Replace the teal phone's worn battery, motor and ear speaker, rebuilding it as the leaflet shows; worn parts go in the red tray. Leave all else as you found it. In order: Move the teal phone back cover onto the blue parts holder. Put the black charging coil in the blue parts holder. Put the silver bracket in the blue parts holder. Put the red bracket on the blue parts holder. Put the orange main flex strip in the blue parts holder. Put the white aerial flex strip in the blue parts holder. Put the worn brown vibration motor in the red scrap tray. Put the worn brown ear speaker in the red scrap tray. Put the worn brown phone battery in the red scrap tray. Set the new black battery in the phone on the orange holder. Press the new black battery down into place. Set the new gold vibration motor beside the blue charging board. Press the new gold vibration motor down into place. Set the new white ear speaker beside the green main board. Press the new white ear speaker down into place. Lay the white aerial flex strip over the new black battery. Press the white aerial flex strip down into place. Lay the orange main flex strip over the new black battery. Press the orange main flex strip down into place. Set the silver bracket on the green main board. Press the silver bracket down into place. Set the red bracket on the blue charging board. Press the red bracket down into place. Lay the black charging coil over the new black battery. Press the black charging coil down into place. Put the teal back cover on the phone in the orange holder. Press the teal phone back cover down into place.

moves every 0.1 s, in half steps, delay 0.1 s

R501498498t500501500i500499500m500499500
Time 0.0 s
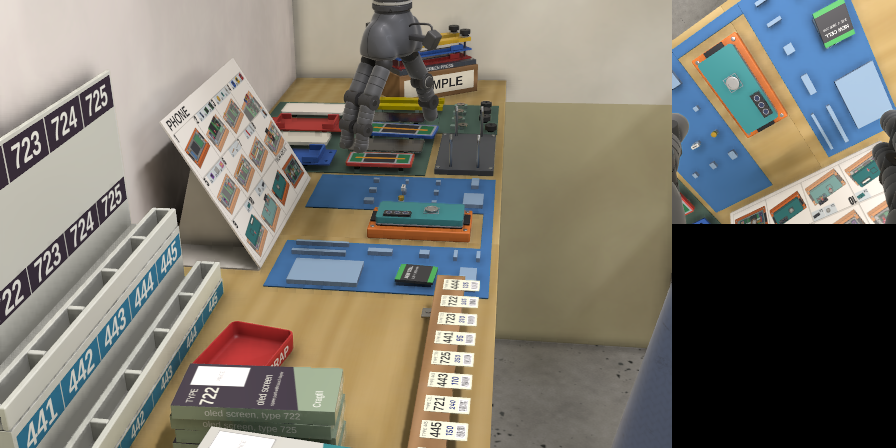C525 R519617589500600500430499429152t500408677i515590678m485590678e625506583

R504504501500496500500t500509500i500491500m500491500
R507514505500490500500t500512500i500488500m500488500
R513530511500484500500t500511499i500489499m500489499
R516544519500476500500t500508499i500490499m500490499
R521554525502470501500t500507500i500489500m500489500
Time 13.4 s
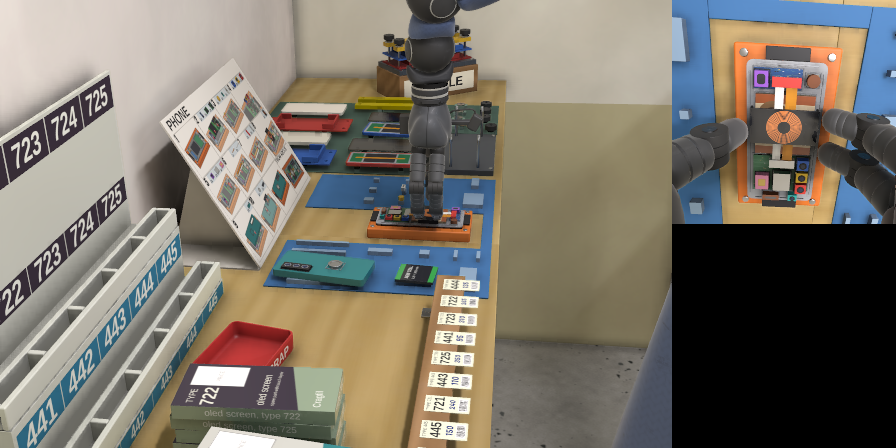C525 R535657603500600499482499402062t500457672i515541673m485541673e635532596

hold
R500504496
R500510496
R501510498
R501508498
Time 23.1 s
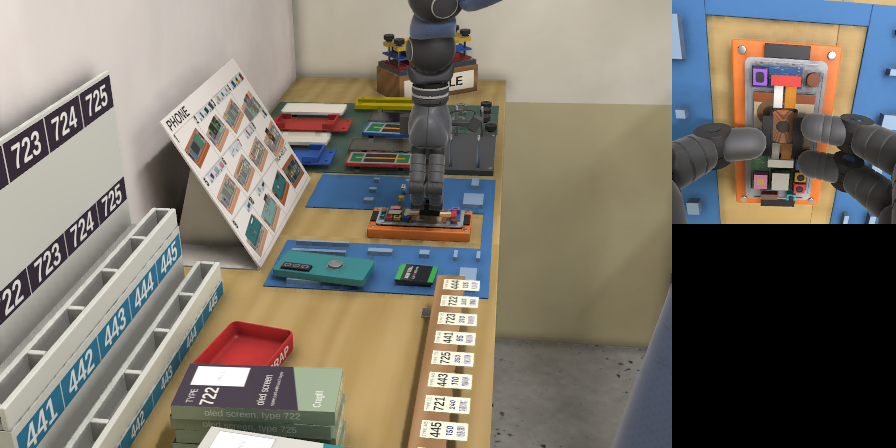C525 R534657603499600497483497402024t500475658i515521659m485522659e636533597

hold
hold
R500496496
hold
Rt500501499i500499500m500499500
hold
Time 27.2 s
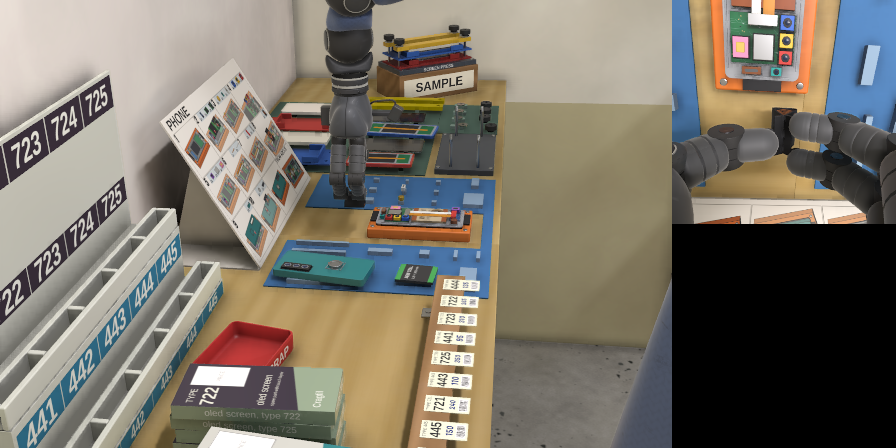C525 R497653604500600496483496402005t500485658i515513660m485513660e597532590

R462540499
R488538498t500499500
R501526498m500499500
R501512496m500500501
R501506496i500500501
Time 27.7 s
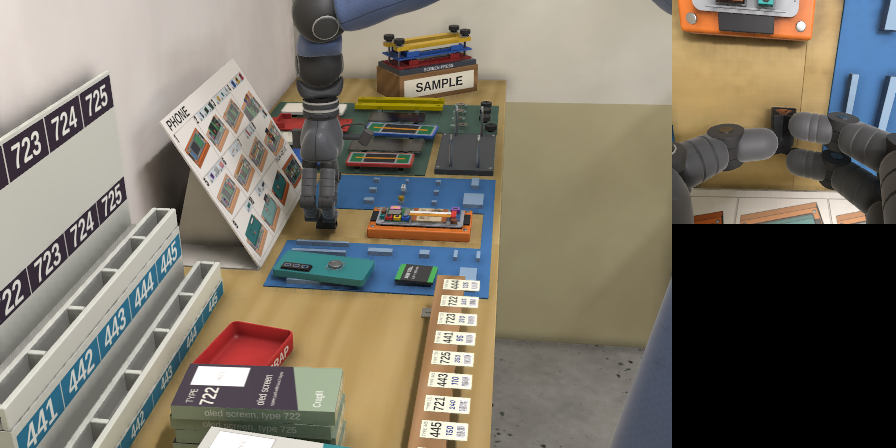C525 R490662604499600496483496402007t500483658i515513660m485513660e592538590

R501504498
R501502498i500500499m500500499
Rt500499500i500500499m500500499
Rt500498500i500502499m500502499
Rt500496500i500503500m500503500
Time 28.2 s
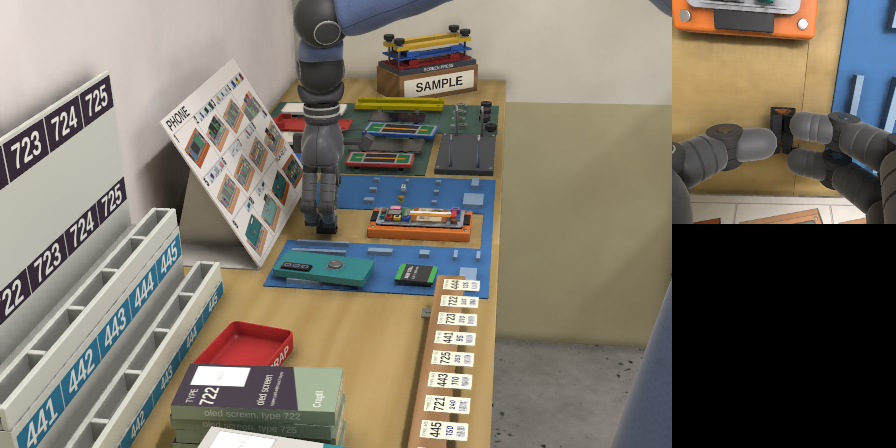C525 R490664604499600496483496402009t500482659i515514660m485514660e592539590

Rt500496500i500504500m500504500
Rt500488500i500512499m500512499
Rt500480501i500523501m500523501
Rt500476509i500529511m500529511
Rt500473515i500524513m500525513
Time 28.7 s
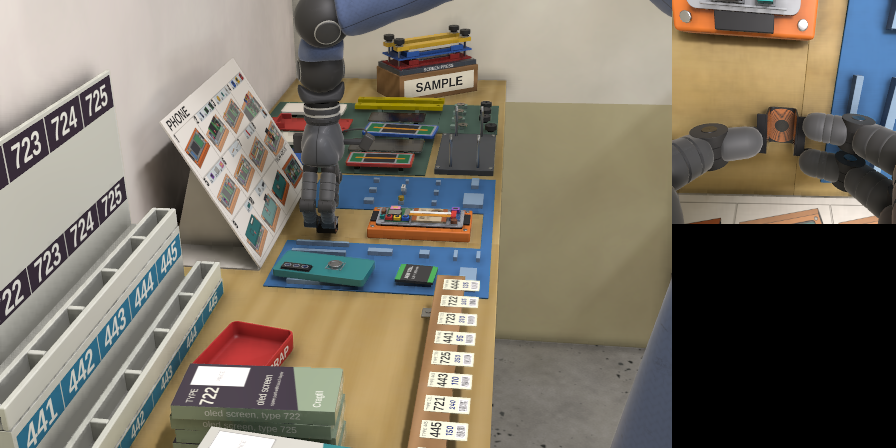C525 R490664604499600496483496402045t500464660i515532661m485532661e592539590

Rt500484512i500510509m500510509
Rt500501505i500500505m500500505
Rt500509500i500495502m500495502
Rm500496501
Rt500504499
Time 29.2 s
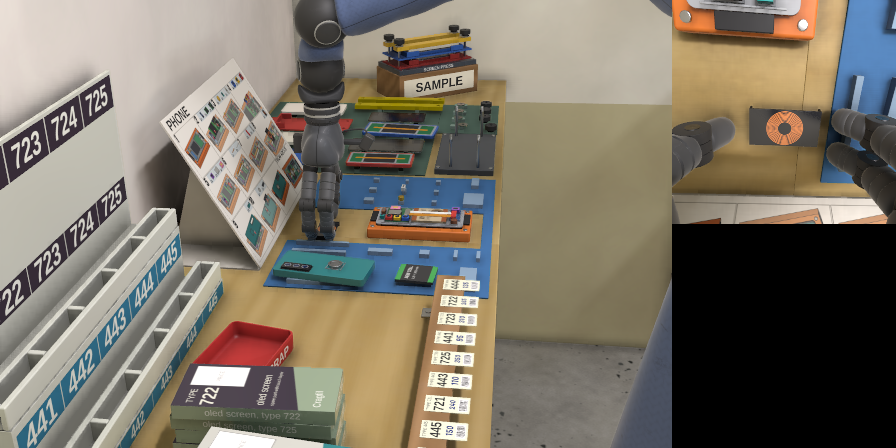C525 R490664604499600496483496402072t500452674i515546674m485546674e592539590

hold
Rt500501500i500499500m500499500
hold
hold
R499498497
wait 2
R501498496
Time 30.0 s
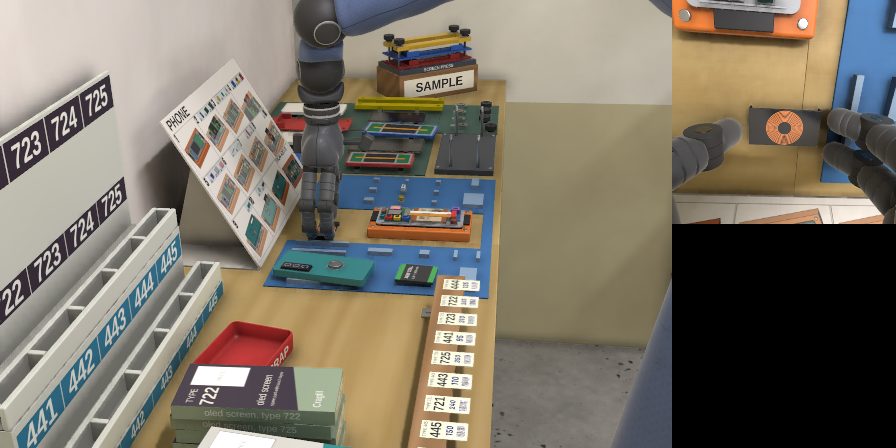C525 R490664604499600496483496402068t500454673i515544674m485544674e592539590

hold
R501500498
hold
hold
hold
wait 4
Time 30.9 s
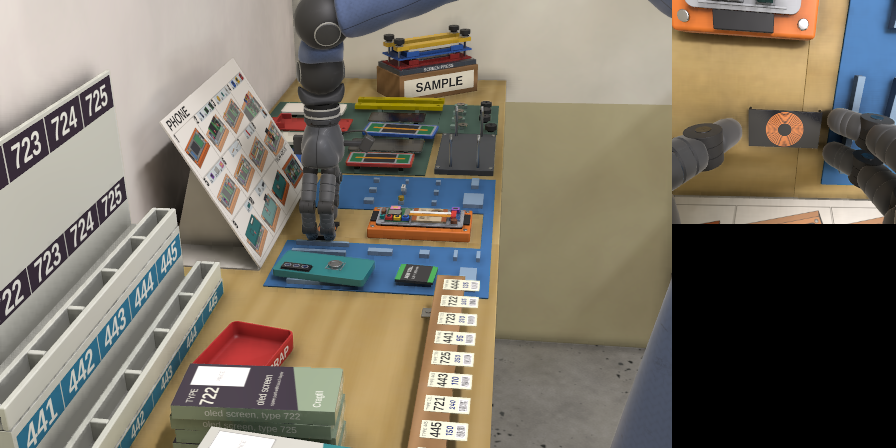C525 R490664604499600496483496402068t500454673i515544674m485544674e592539590

hold
R501494498
hold
R500494496
hold
hold
R501496498
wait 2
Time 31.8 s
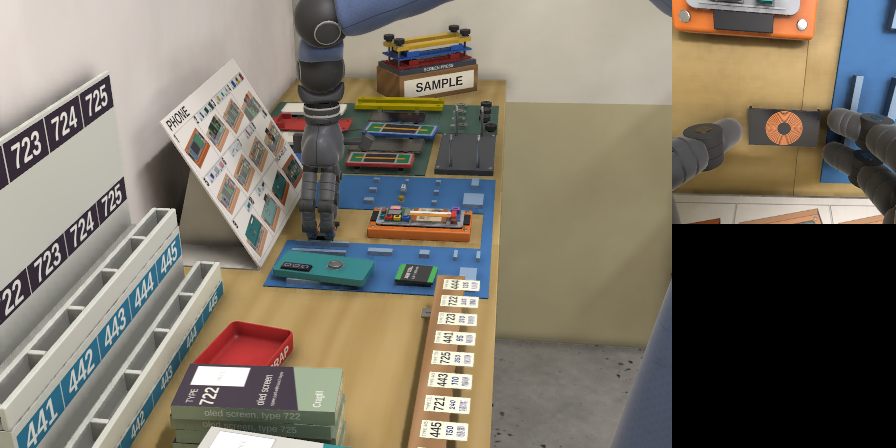C525 R490664604499600496483496402068t500454673i515544674m485544674e592539590

R501480498
R501464498500502500500
R510460497500508500500
R518464498500516500500t500503496i500496494m500495494
R519474501500526500500t500509491i500488486m500487486e518494504
R517486500500534500500t500512486i500488487
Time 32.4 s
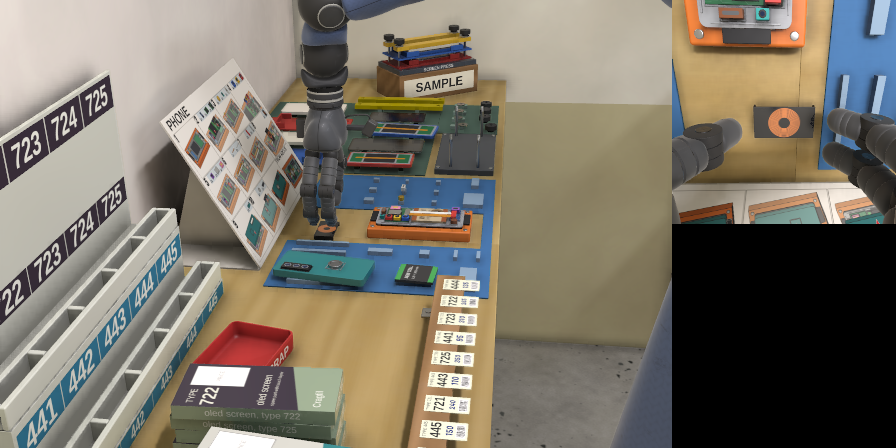C525 R493656604498600496474496404062t500456671i515541671m485541671e597535591

R516492497501536498500t500510490i500490492m500490492
R520496499499536497500i500491497m500492497
R522496499500536500500t500502498i500487499m500487499
R524498498500536500500t500502500i500488500m500488500
R522496498500534500500t500506500i500490500m500490500
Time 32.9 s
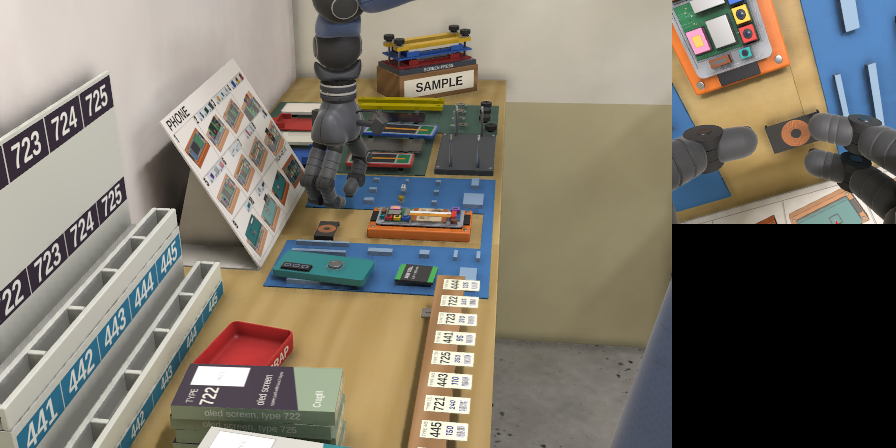C525 R498655604498600497442496419031t500468658i515522660m485523660e604537594

R522496499500534500500t500511500i500495500m500495500e523508508
R522496499500536500500t500512500i500497500m500497500
R522496498500536500500t500500499
R522498498501536498500t500501498i500495498m500495498
R523496500501536498500t500504500i500499500m500499500
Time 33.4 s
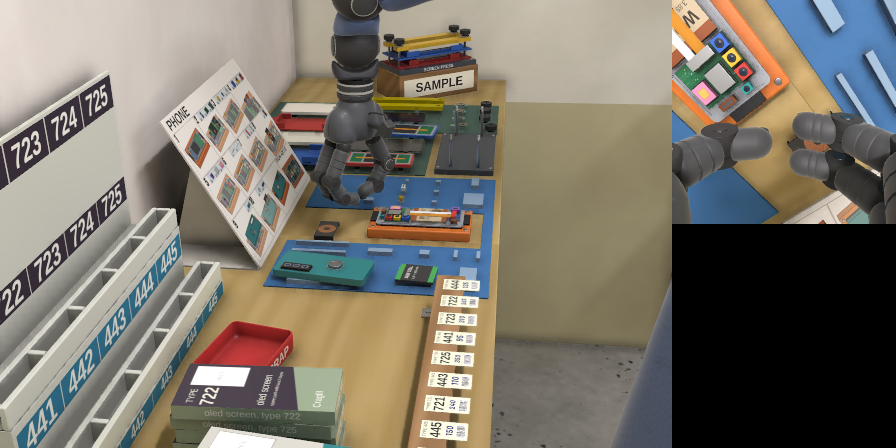C525 R504655604497600498418496443014t500478658i515515660m485515660e611539596

R523498500500536500500t500505501i500501500m500501500
R522498498500534500500t500501501i500501501m500501501
R522498499500536500500t500502500i500501500m500501500e519506505
R522498499500536500500i500501500m500501500
R522496498500534500500e516496502
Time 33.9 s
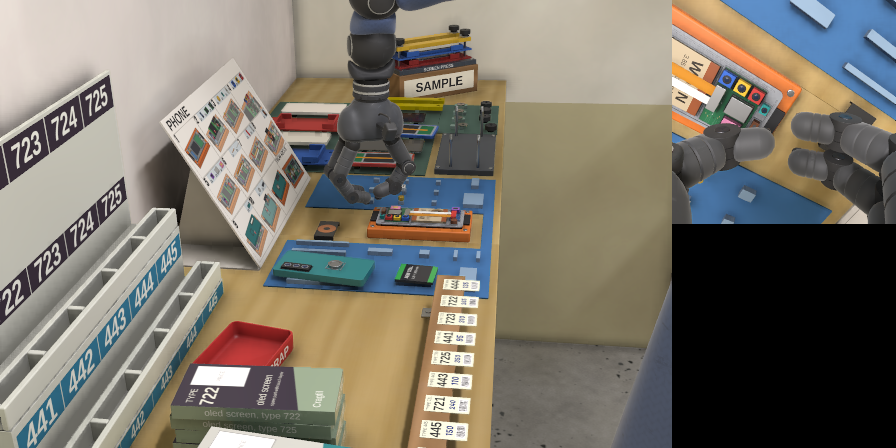C525 R510655605496600499403496474010t500482659i515514660m485514660e618541598

R524496498500536500500e516484497
R522494499500536500500e515492499
R522496499500536500500e518506504
R522498499500536500500
R522498498501536498500
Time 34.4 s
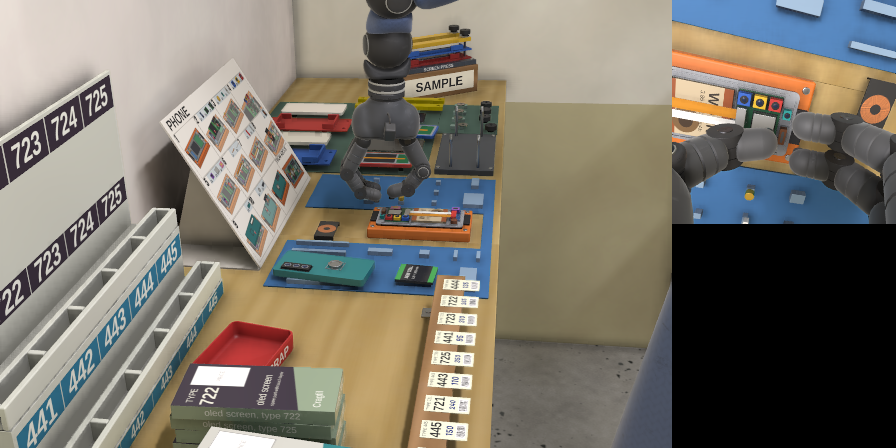C525 R516655605496600500400496509009t500483658i515515660m485515660e624539598

R524498498501536498500
R522496499500534500500
R520498499500534500500
R520500499500536500500e512508502
R518502498500534500500e510492497
